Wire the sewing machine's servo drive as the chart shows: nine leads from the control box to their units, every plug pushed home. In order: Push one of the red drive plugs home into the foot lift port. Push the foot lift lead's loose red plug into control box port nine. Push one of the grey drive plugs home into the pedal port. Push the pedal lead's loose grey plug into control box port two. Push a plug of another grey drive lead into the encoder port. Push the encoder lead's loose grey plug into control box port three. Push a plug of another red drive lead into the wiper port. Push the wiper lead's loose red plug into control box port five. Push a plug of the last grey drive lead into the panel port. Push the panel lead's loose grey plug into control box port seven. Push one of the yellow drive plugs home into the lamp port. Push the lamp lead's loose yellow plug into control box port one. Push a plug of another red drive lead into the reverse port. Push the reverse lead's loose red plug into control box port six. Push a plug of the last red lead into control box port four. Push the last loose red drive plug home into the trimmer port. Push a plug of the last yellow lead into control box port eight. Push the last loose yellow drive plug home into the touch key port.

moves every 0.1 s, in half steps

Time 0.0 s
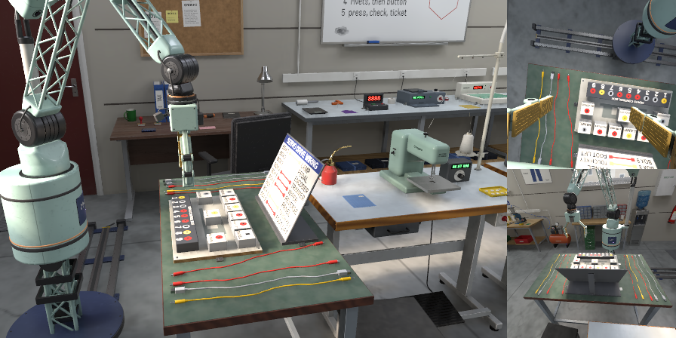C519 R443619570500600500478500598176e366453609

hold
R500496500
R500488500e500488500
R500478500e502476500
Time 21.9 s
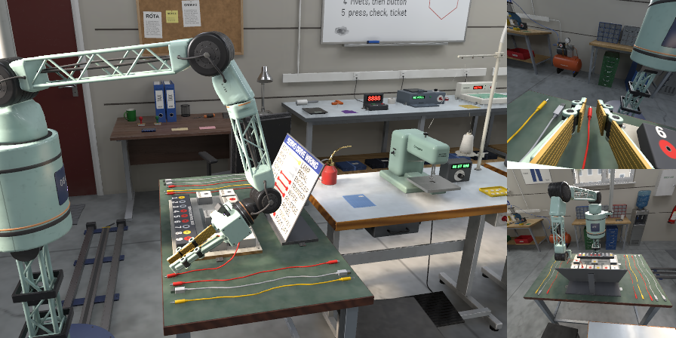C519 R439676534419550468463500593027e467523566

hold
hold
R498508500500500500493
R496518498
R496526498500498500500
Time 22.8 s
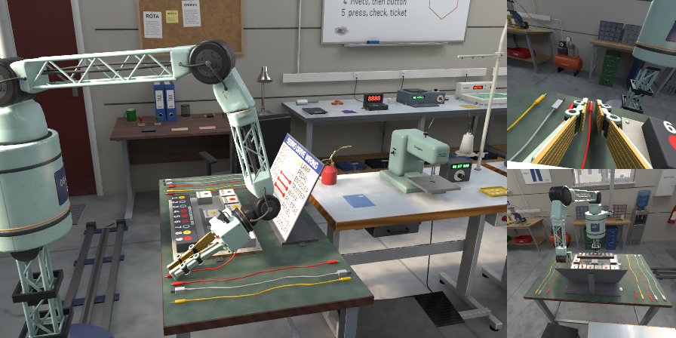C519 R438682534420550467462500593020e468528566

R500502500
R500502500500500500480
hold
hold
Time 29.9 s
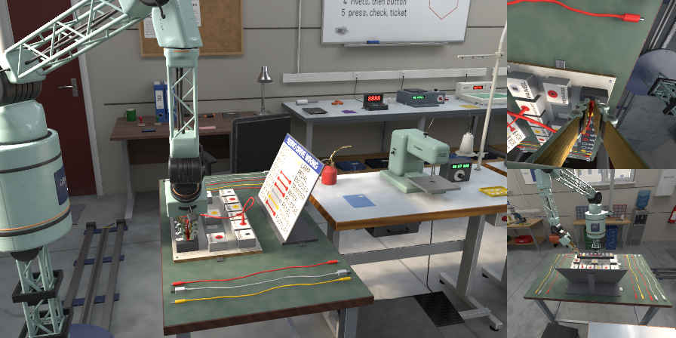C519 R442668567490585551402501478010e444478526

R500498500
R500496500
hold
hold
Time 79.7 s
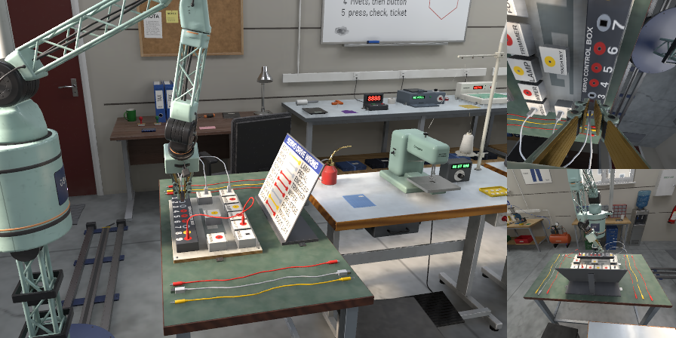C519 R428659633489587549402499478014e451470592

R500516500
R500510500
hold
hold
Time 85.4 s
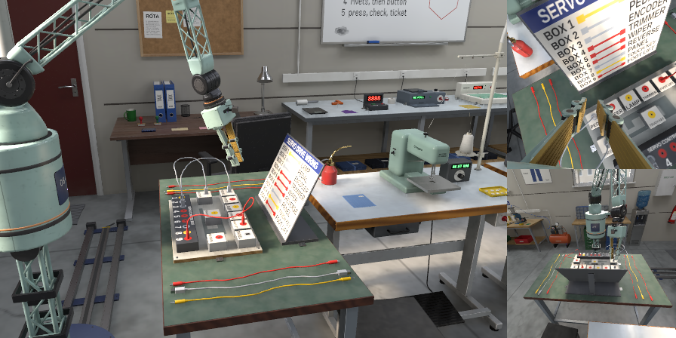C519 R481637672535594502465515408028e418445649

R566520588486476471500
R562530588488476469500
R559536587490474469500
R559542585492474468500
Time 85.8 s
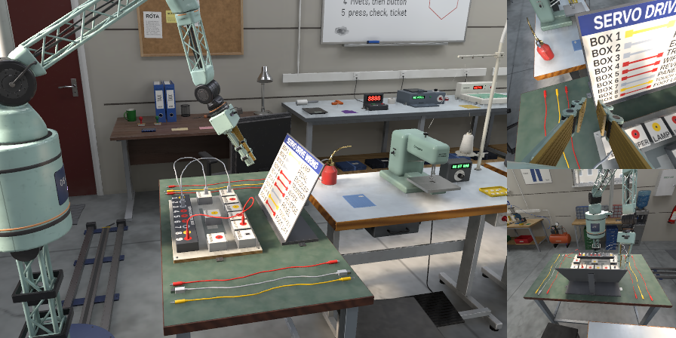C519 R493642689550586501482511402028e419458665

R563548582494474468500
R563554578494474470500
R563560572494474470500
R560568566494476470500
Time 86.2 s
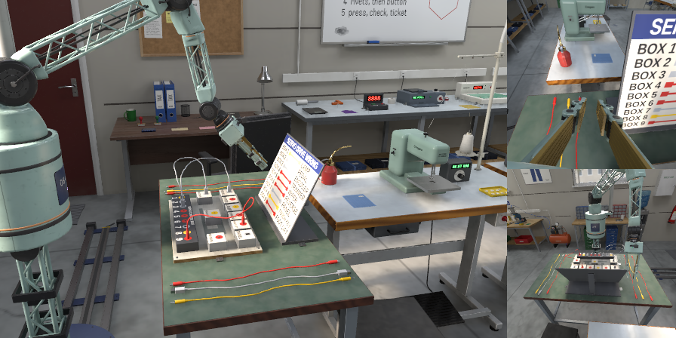C519 R508655707567574507504506400028e422478677

R560574560496476472500
R553578549497480476500
R544578535497484478500
R527564520499488484500
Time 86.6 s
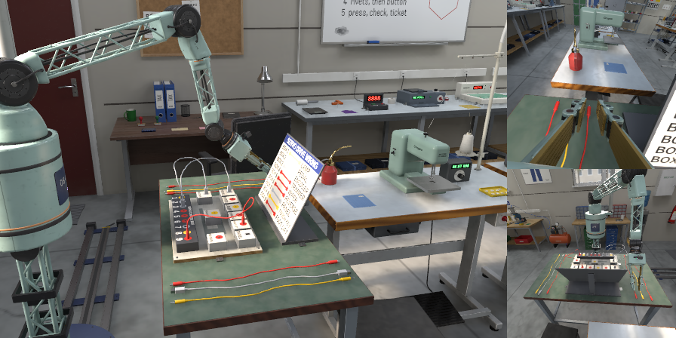C519 R519671718576564513517500401028e428502684

R516546507
R508524498
R502516498
hold
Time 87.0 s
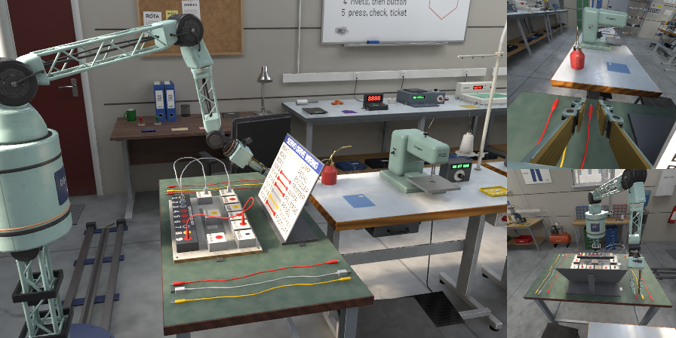C519 R521675718577562515519500402028e430510685

R500502498
hold
hold
hold
R504510500500500500493
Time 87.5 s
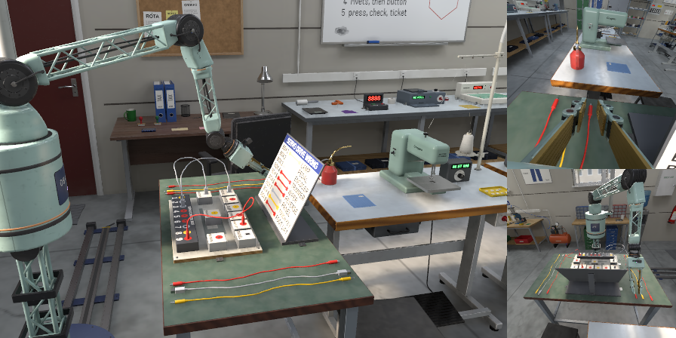C519 R521675718577562515519500402028e430510685

R506520500
R506528500
R502528502
R500520502
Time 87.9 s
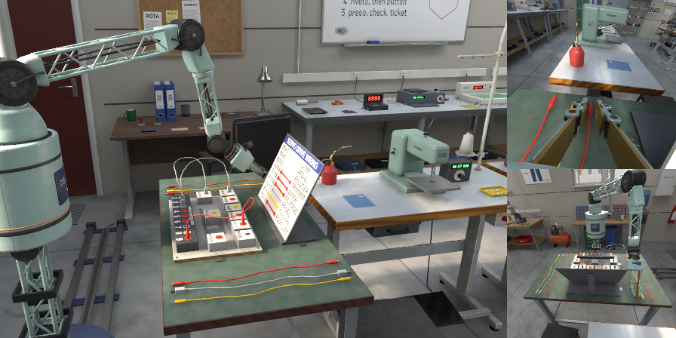C519 R522681718577562515519500402021e431515685

R500510500
hold
hold
R500502500
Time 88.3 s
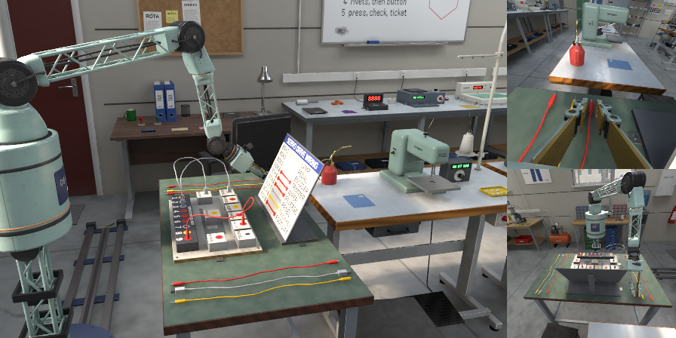C519 R522682718577562515519500402021e431516685

R500502500500500500479
hold
hold
hold
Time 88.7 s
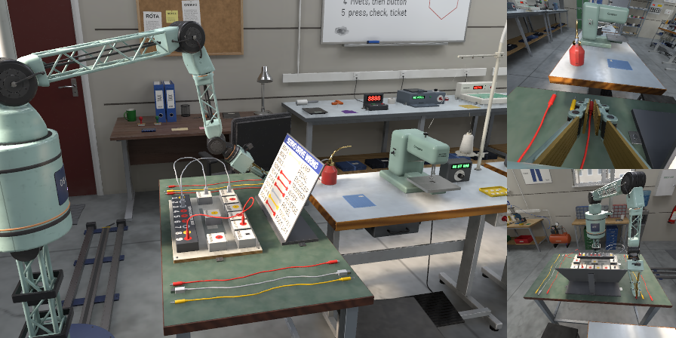C519 R522682718577562515519500402010e431516685

R500502500
hold
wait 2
R500496500
R498486500
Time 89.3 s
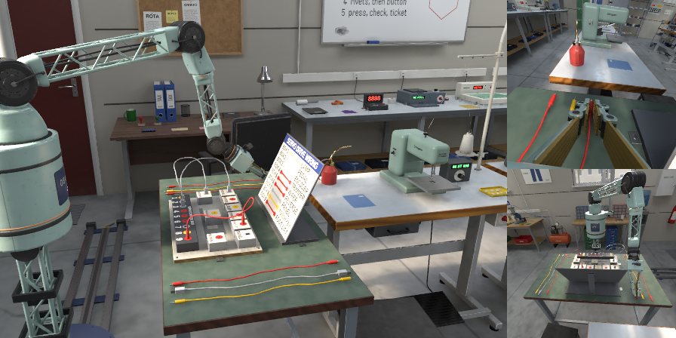C519 R522681718577562515519500402009e431516685

R494456492502504506500
R485432485507510514500
R474424476511518523500
R466432468514522527500
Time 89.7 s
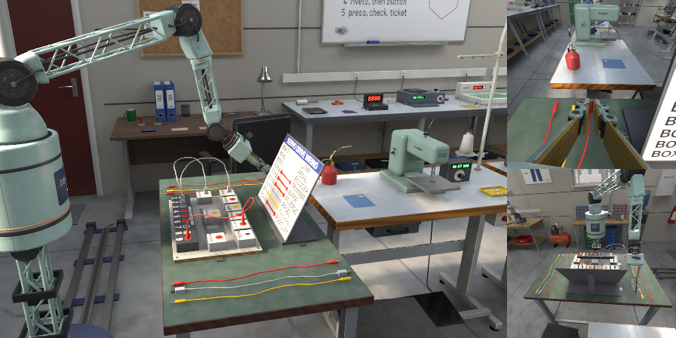C519 R517668714572568513510509401009e429501682

R462442464514524529500
R462448462514524529500
R462456464514524531500
R462462462516526531500
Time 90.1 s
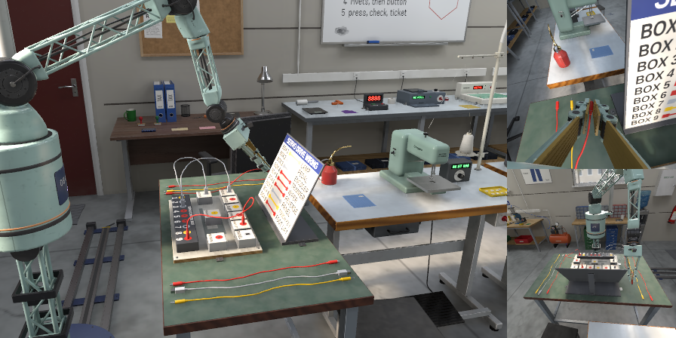C519 R509657707559580510490520403009e426481674

R464468462516526529500
R465474460516524529500
R467478456516524529500
R467480454516522531500
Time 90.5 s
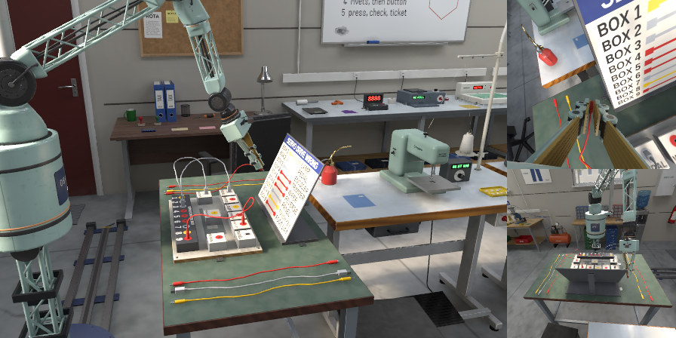C519 R502652698545589511468527409009e426469665

R469484450516522533500
R471486446516520533500
R472490438518520533500
R476490435520520531500
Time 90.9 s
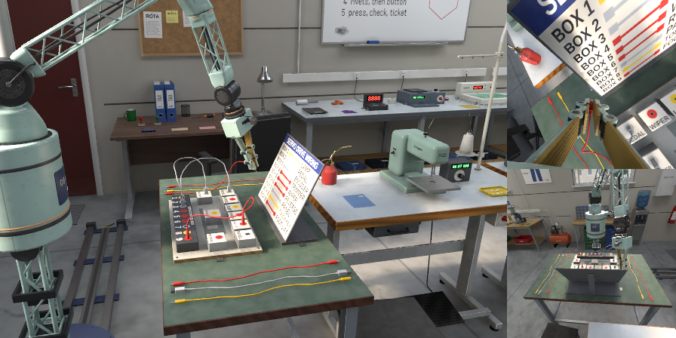C519 R496649688529594515451529418009e429461652

R476494433520520531500
R478498437520520531500
R480500439520522529500
R480500441520522529500
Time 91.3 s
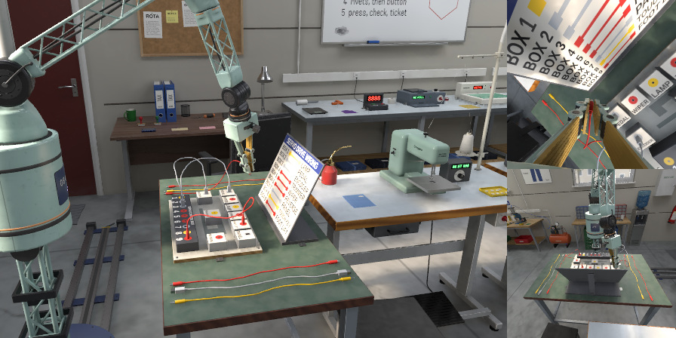C519 R491648674511596527431527433010e436459635

R481500445518522527500
R481504445518524527500
R479506447518524527500
R477508447520524527500
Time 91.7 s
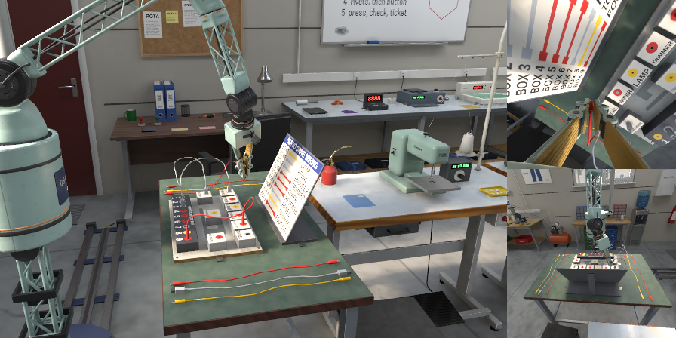C519 R487648662499592538416520450010e442461620

R475514451520524527500
R475518455520524525500
R473522460520522525500
R472530464520522525500
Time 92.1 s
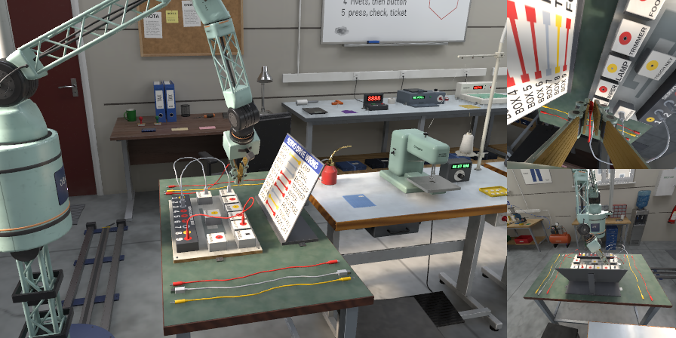C519 R481652653491585551406509468010e449468606

R474540472517520523500
R477548481515516519500
R485542491509510511500
R494532496504504506500
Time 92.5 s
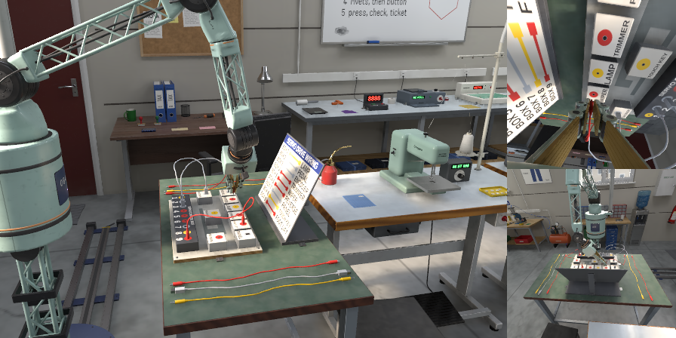C519 R477661649487579560402500478010e456480596

R498520498
R500510500
hold
hold
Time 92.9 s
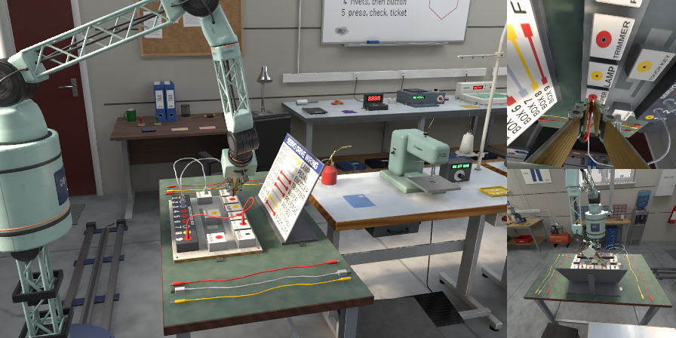C519 R477663649486579560402500478010e457483596

R500502500
hold
R500500500
hold
R500500500
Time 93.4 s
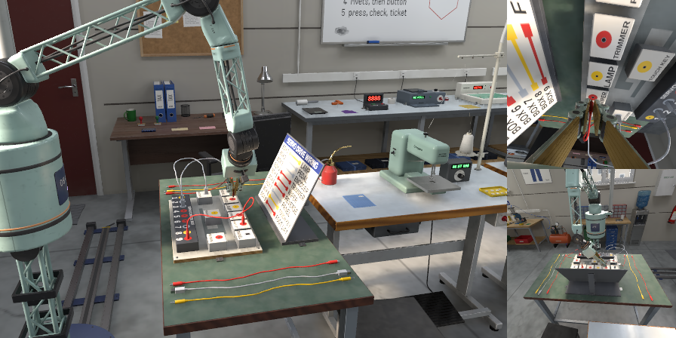C519 R477663649486579560402500478010e457483596

R498506500
R496512500500500502500
R496512500
R498510500
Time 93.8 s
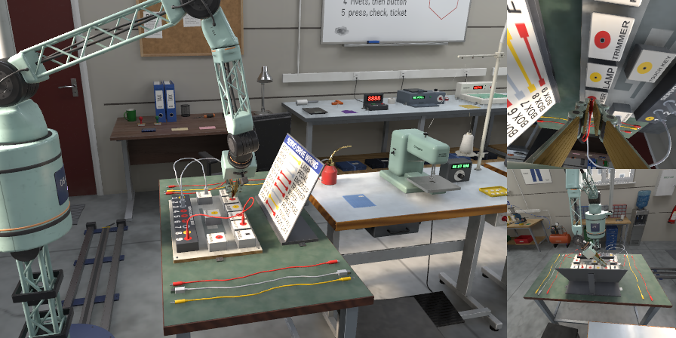C519 R476665649486579560402499478010e458485596

R500508500
R500510500
R500514500
R500516500
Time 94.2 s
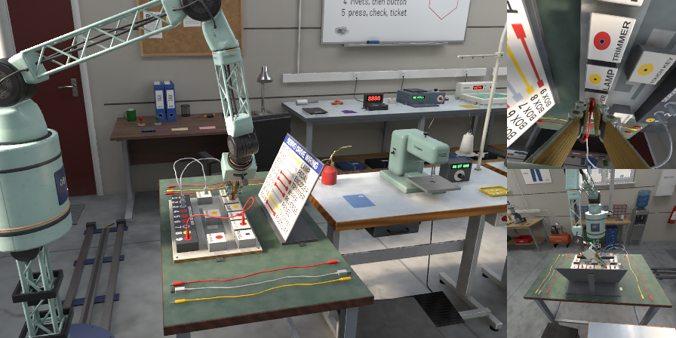C519 R476667649486578561402499478010e459486596

R500518500
R500522502
hold
hold
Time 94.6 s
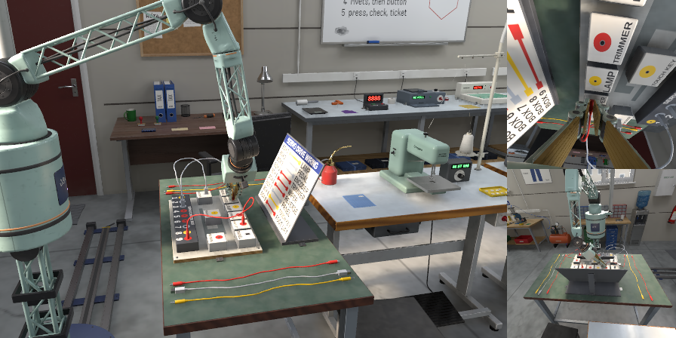C519 R476668649485578561402499478009e459488595

R500504500
R500496500
hold
R500496500
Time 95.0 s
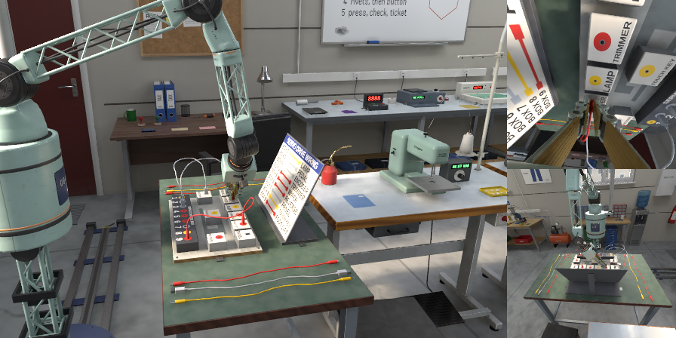C519 R476668649486579560402499478009e459487596

R500496500
hold
R500496500500500500510
hold
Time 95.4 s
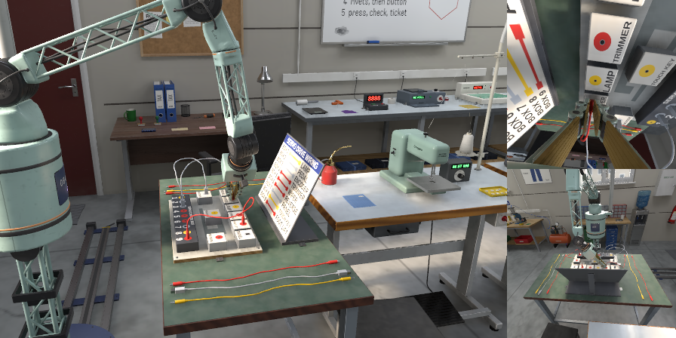C519 R476668649486579560402499478009e459487597

hold
hold
R500498498
R501488490
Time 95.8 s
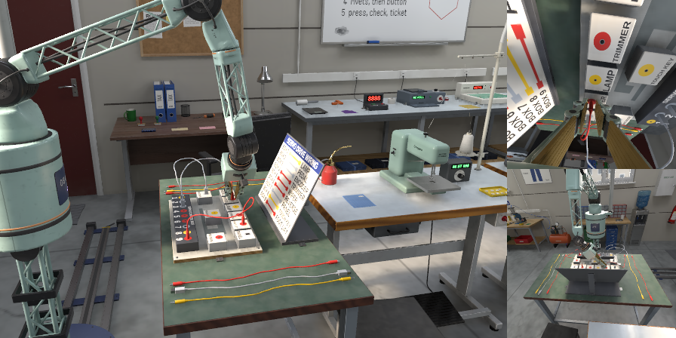C519 R476667649486579560402499478020e458486596

R505472478
R510446459
R513426445500502500508
R507420447492510498500
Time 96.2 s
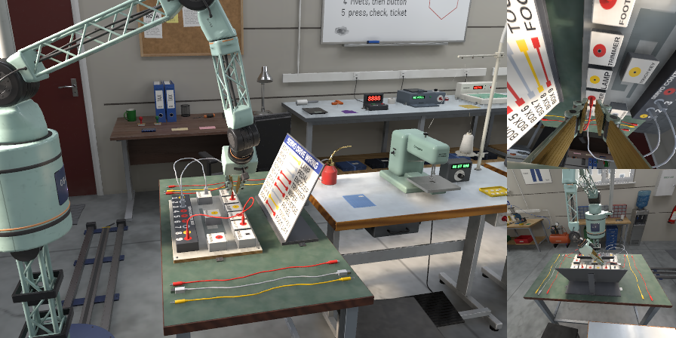C519 R478656641487579560402500479022e455477589

R496428464484520497500
R481442491478526495500
R469454512474526496500
R458464529472526496500
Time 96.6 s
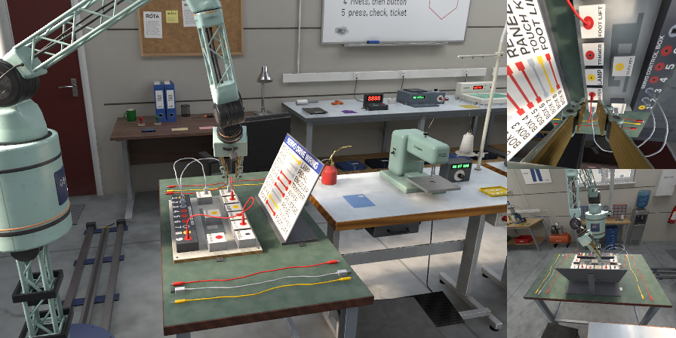C519 R475643638500587550400502497028e443456593

R448468537470526498500
R442474540470526500500
R443478544470526500500
R443484548468526500500
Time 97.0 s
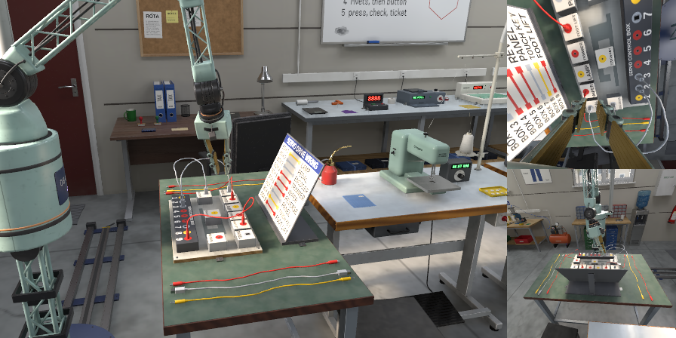C519 R464637646510595530402506517028e430442614

R443486552468526500500
R443490554470526502500
R443492556472526502500
R441494558472528502500
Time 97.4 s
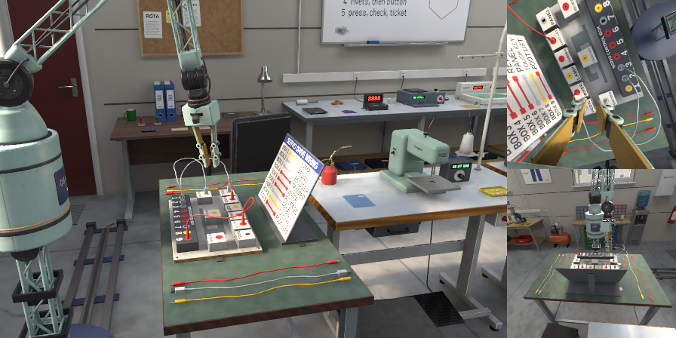C519 R453634657514599507407511534028e415436638

R441498556472528504500
R441498556474528506500
R441496558476530507500
R445494557479532511500
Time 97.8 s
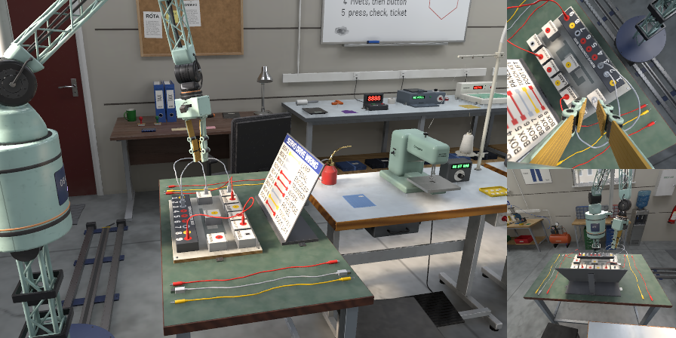C519 R441632669510598486416517552028e403437659

R449494557481532513500
R455494555485530517500
R459492553487530521500
R465492550491530523500
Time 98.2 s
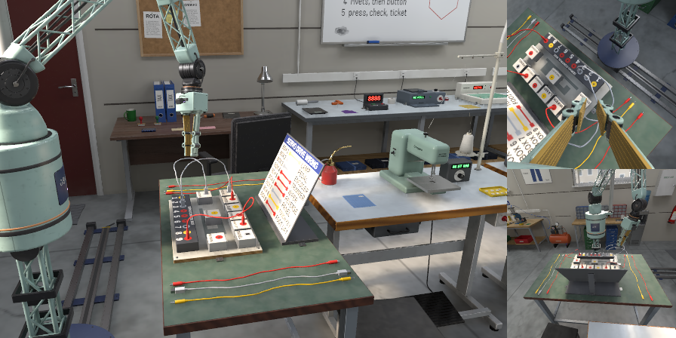C519 R431630681495596472428516568028e399442670

R469494548493530524500
R467498544496530526500
R468504540496530528500
R468508532498528530500
